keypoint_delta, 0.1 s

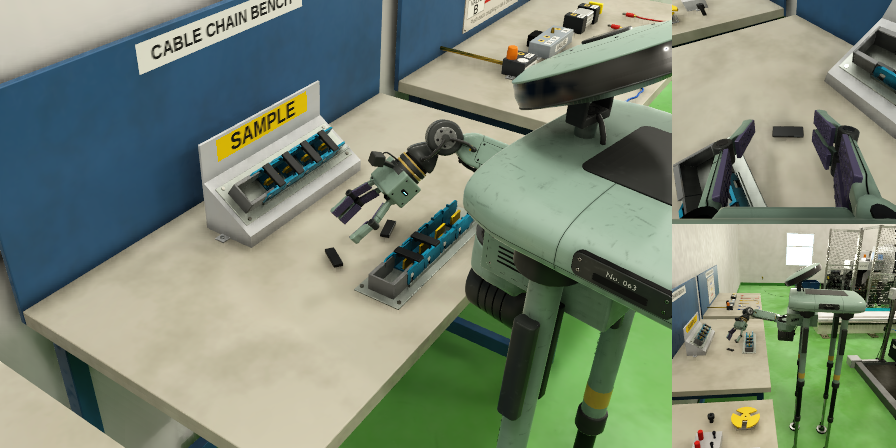R 28 843 1255, -73 64 -26, -34 0 94, 73. Base. Camera 930, 0 56 83, 100 0 0

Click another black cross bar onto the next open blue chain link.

R483495494521525510523523510 B500500500
